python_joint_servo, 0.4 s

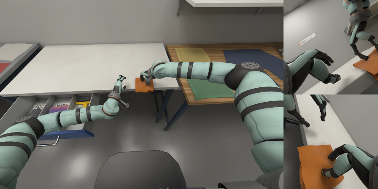R joints 86 44 -85 89 71 -49 58, 595 -51 834, 2 1 -100, 84 55 2, 35, tips 13 14 104, 17 61 105, 4 63 105. L joints 51 45 -71 109 -27 -74 133, 567 79 867, 79 -28 -55, -57 0 -82, 39, tips 13 -13 104, 18 -65 106, 4 -65 105. Torso joints 203. Base. Head -3 45. Camera 164 -4 1312, 57 -4 -82, -5 -100 1
right.servo_j([1.505, 0.773, -1.490, 1.547, 1.233, -0.851, 1.013])
right.gripper.move(0.035)
right.move_thumb(0.013, 0.014, 0.104)
right.move_index(0.017, 0.061, 0.105)
right.move_middle(0.004, 0.063, 0.105)
left.servo_j([0.883, 0.787, -1.240, 1.902, -0.465, -1.291, 2.329])
left.gripper.move(0.039)
left.move_thumb(0.013, -0.013, 0.104)
left.move_index(0.018, -0.065, 0.106)
left.move_middle(0.004, -0.065, 0.105)
torso.move(0.203)
base.move(0.000, 0.000, 0.000)
head.move(-0.052, 0.787)

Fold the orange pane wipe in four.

right.servo_j([1.524, 0.807, -1.472, 1.596, 1.226, -0.881, 1.066])
right.move_index(0.017, 0.063, 0.105)
right.move_middle(0.004, 0.062, 0.105)
left.servo_j([0.877, 0.787, -1.238, 1.913, -0.459, -1.303, 2.318])
left.gripper.move(0.042)
left.move_thumb(0.013, -0.012, 0.104)
left.move_index(0.018, -0.067, 0.106)
left.move_middle(0.004, -0.067, 0.105)
